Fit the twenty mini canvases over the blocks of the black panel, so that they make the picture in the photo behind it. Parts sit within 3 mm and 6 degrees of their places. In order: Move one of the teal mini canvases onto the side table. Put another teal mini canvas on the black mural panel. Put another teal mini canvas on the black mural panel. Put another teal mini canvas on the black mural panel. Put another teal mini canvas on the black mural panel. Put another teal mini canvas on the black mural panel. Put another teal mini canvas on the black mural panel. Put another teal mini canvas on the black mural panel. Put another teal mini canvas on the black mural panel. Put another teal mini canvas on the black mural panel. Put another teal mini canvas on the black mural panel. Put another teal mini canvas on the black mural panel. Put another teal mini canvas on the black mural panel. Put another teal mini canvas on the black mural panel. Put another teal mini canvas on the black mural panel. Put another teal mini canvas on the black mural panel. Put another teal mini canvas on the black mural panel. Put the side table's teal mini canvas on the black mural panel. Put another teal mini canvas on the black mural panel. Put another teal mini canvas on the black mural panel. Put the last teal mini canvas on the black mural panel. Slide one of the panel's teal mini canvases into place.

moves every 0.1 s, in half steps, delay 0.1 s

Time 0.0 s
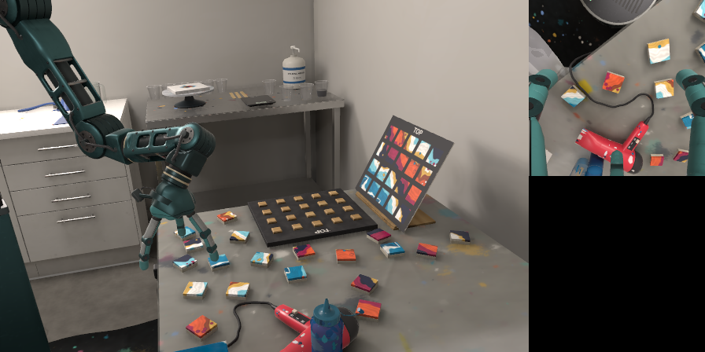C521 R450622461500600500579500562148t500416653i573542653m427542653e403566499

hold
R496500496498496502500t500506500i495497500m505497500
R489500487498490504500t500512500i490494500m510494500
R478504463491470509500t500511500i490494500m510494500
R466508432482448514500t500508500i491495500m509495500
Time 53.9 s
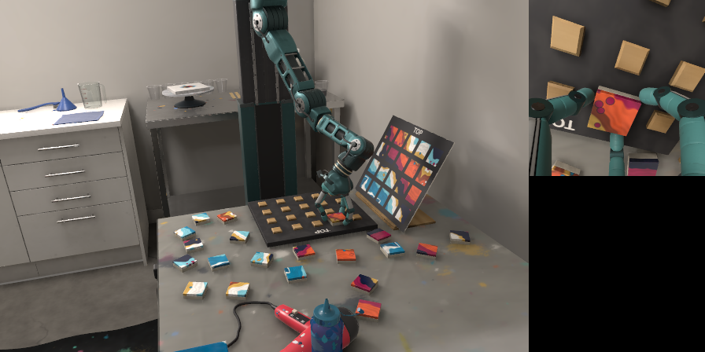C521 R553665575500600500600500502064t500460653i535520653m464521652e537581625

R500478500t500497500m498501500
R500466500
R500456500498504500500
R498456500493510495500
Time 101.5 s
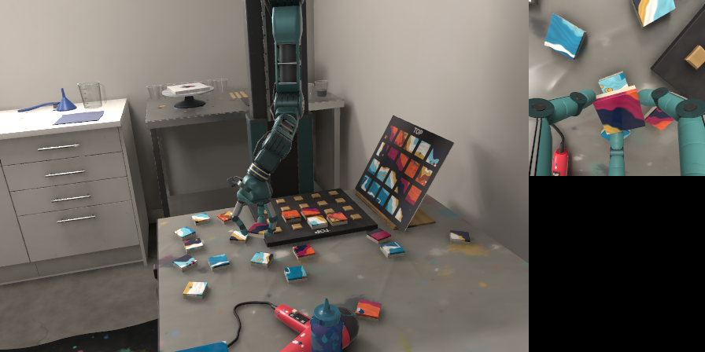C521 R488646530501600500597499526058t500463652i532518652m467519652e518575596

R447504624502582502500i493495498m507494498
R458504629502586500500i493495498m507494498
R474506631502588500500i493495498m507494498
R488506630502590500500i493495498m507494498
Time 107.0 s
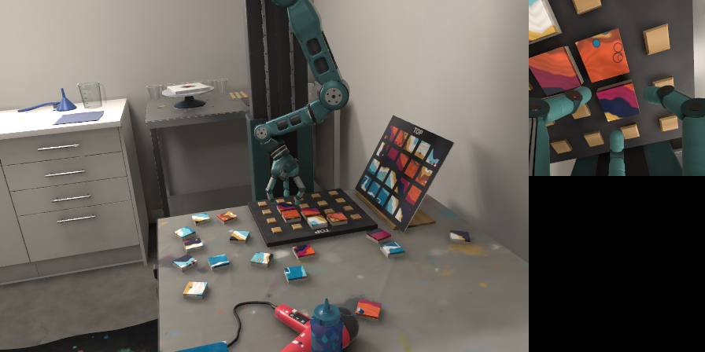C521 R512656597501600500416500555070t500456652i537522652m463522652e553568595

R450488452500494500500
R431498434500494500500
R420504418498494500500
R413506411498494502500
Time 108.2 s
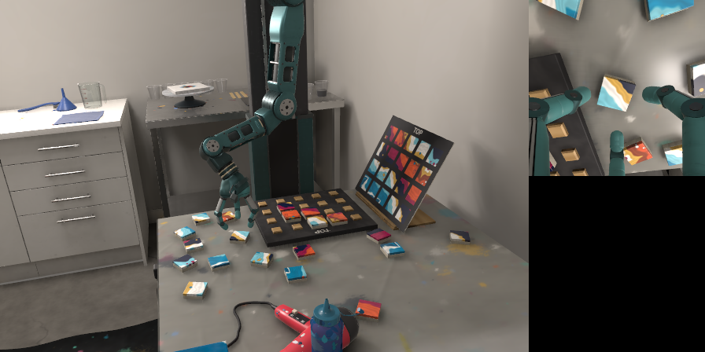C521 R472656558500600500410500545070t500456652i537522652m463522652e510575597

R500500500500500500500
hold
hold
R498522502500504500500
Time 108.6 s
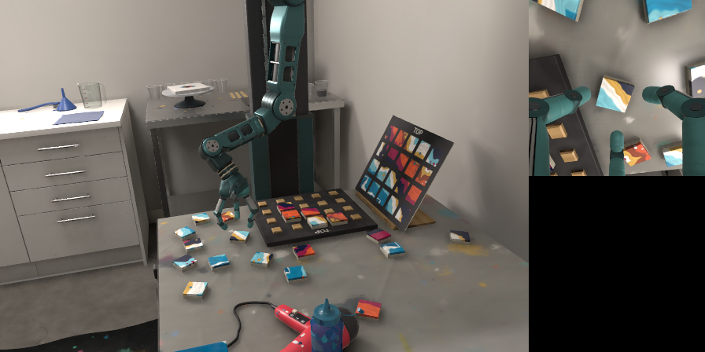C521 R472656558500600500410500544070t500456652i537522652m463522652e510575597

R497544506
R499554506500504500500
R500548502
R500536500
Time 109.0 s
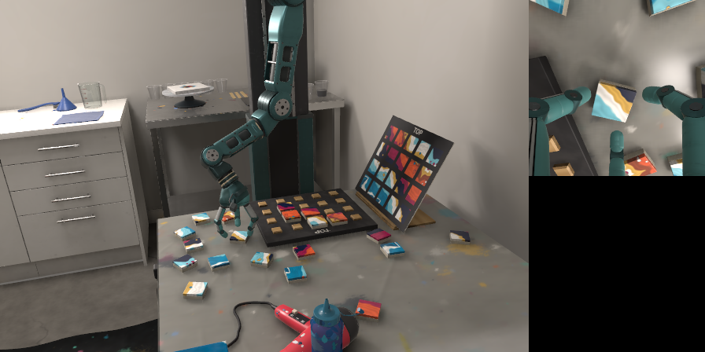C521 R472665558500600500412500547070t500456652i537522652m463522652e507574595

R498524498
R500512500
hold
hold
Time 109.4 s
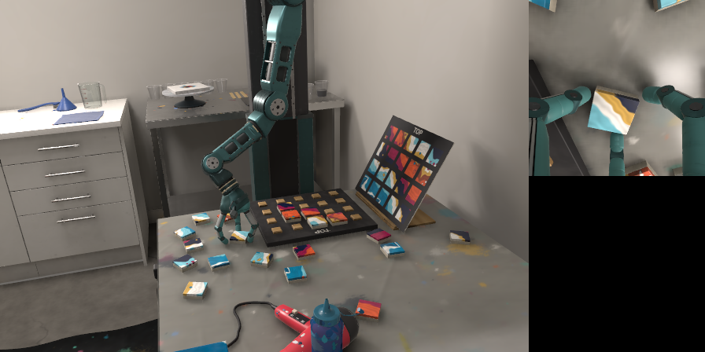C521 R472669558500600500412500547070t500456652i537522652m463522652e503574593

hold
R500498500t500505500i496498500m504498500
hold
Rt500505500i496498500m504497500
Rt500505500i496498500m504497500
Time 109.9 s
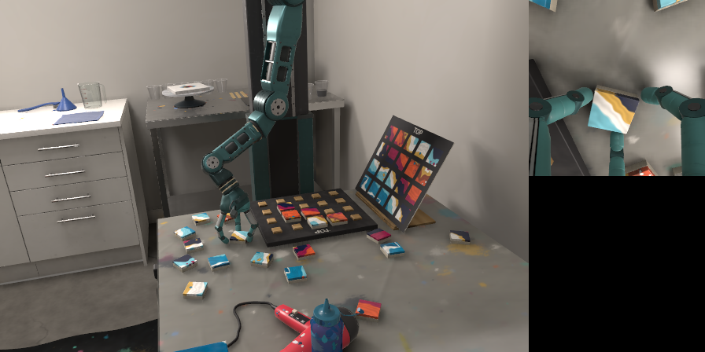C521 R472669558500600500412500547064t500460652i535520652m465520653e503574594

Rt500503499i496498499m504498499
R500496500t500505499i492496498m508496498
R500486500t500506499i491495498m509495498
R500470500t500506499
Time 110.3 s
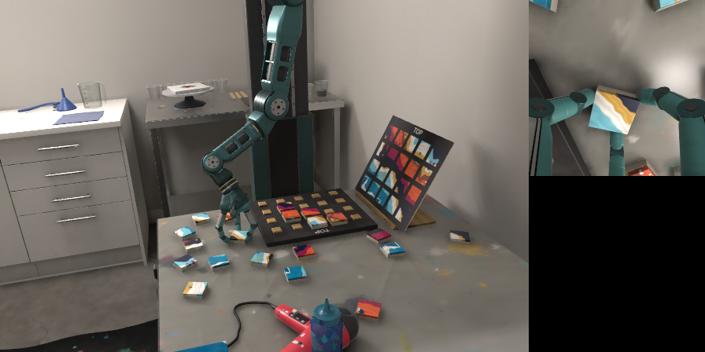C521 R472668558500600500412500547059t500463652i533519652m468519652e504574594

R502452500m507496498
R505440505
R521444520500498500500
R539458540500494500500
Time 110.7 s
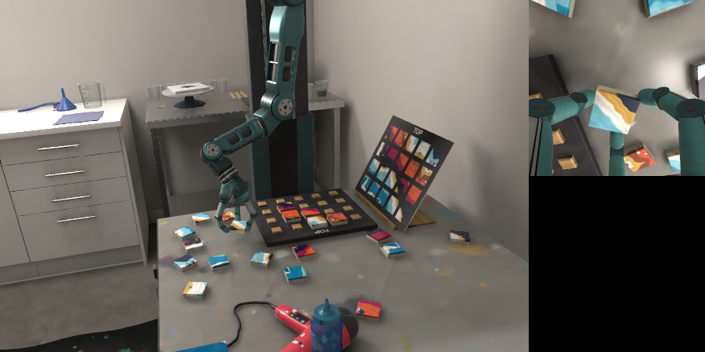C521 R472658559500600500412500547058t500463652i533519652m468519652e509575597

R564476563500490500500
R581492578500488500500
R596500587500486500500
R600500586502484500500
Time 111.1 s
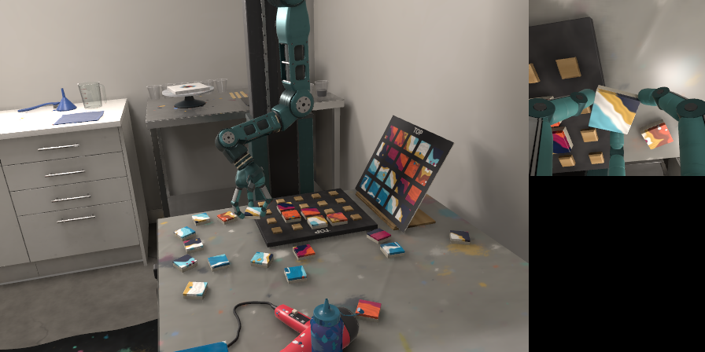C521 R486654572500600499408500540058t500463652i533519652m468519652e524575605

R605500582502482500500
R606500578502480500500
R609498573502476498500
R610498567502474498500
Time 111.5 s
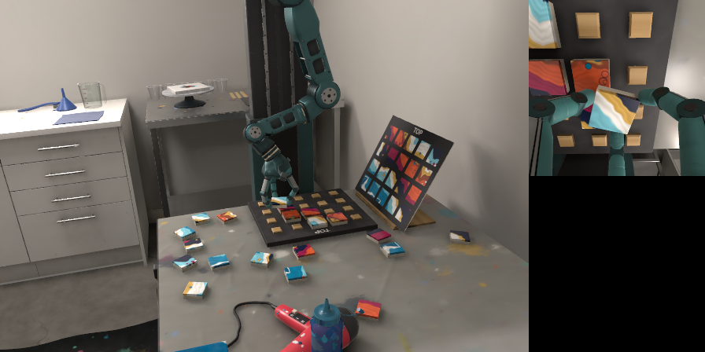C521 R508654589500600499404500528058t500463652i533519652m468519652e547571611

R599498559500470500500
R580498549500470500500
R547498531500476500500
R517500517502484500500
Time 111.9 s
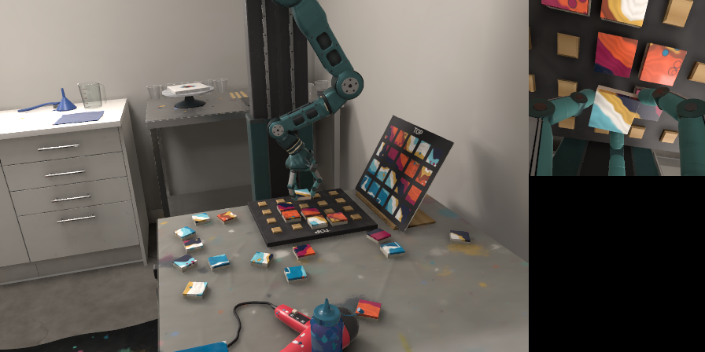C521 R527653600500600499400500508058t500463652i533519652m468519652e565562605

hold
hold
hold
hold
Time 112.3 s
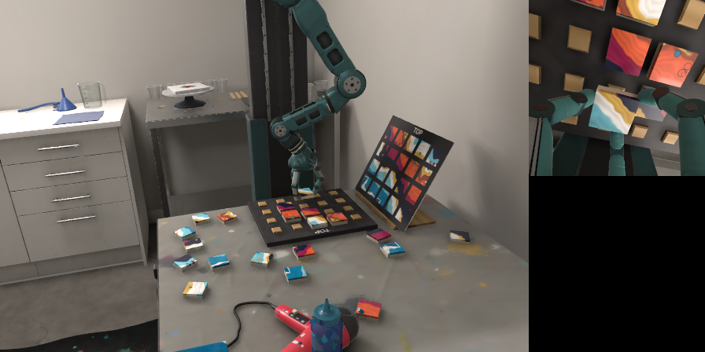C521 R527653602500600499400500503058t500463652i533519652m468519652e566561602

R500514500
R498530500500498500500
R498540500
R498538502
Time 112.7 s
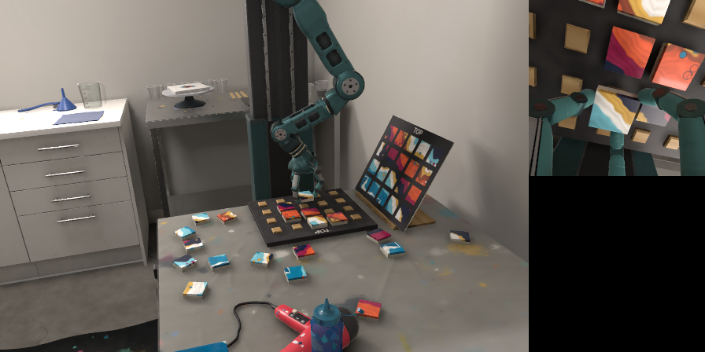C521 R527657602500600500400500502058t500463652i533519652m468519652e565562602

R500532502
R500524500
R500518498
R500512498
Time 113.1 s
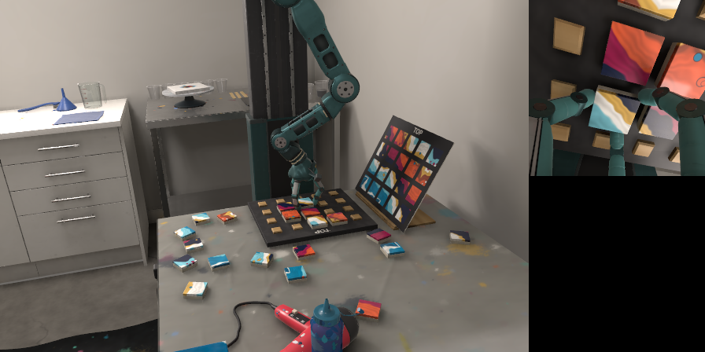C521 R527663602500600499400500502058t500463652i533519652m468518652e561564602

R498506500
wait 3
R500500500t500503499i496497499m504498499
Rt500499500i500500501m501500500
R500498500i501500500m499500500
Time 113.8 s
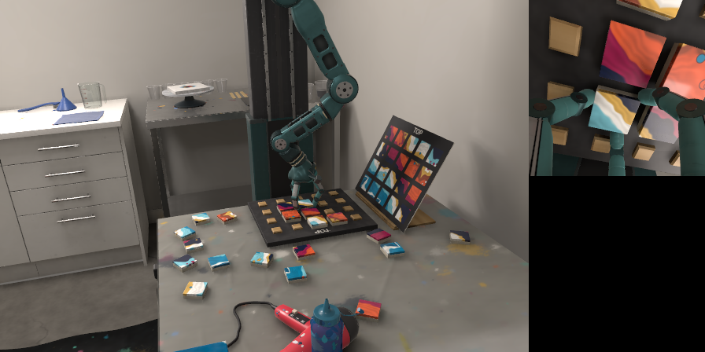C521 R527665602500600499400500502059t500463652i533519652m468519652e560565602

Rt500499500i501501500m499501500
R502498500t500498500i502501499m498501500
R500496500t500497500i502501500m497501500
R500490500t500495500i504502500m496502500
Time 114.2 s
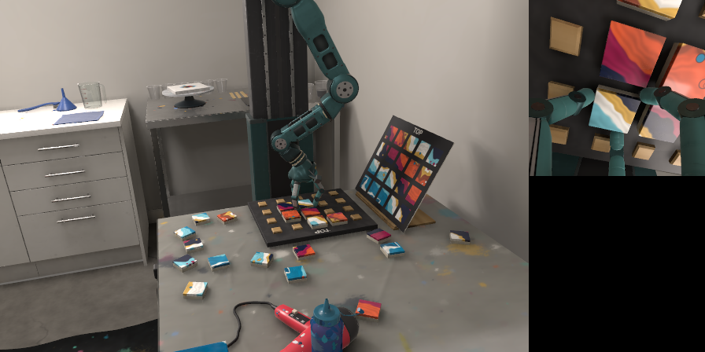C521 R527664602500600499400500502063t500460652i535520652m466520652e561565602

R500480500
R500466500500498500500i502501500
R493456503500494500500
R474460507500482500500m499501500
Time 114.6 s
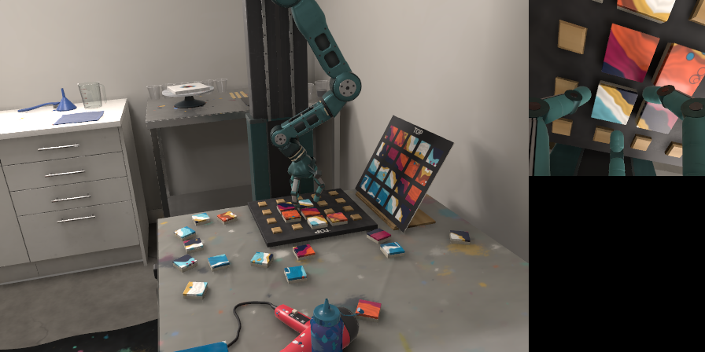C521 R527660602500600499400500501070t500456652i538522653m463521652e563563603

R450470515500466502500
R419486520499446504500
R396496522501430506500
R381504515501424504500
